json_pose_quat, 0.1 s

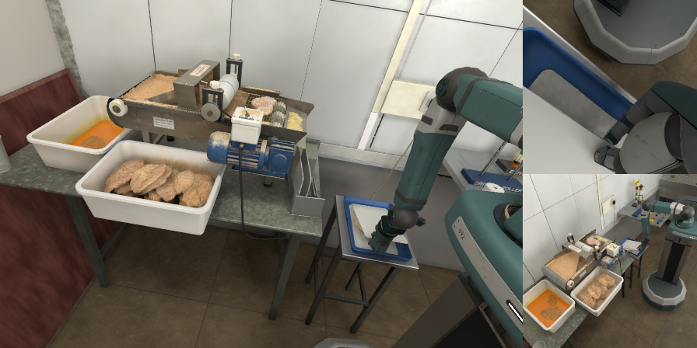R 22 -401 721, -13 -82 -55, 15 53 -83, 0, tips 15 45 122, 17 56 125, 6 45 62. Base. Camera 514 280 1465, -7 -80 -60, -99 -1 12
{"arm": {"position": [0.022, -0.401, 0.721], "rotation": [0.022, -0.099, -0.875, 0.473], "gripper": 0.000, "thumb": [0.015, 0.045, 0.122], "index": [0.017, 0.056, 0.125], "middle": [0.006, 0.045, 0.062]}, "base": [0.000, 0.000, 0.000]}

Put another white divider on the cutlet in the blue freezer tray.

{"arm": {"position": [0.026, -0.402, 0.720], "rotation": [0.023, -0.094, -0.888, 0.449], "thumb": [0.016, 0.056, 0.118], "index": [0.019, 0.041, 0.119]}}
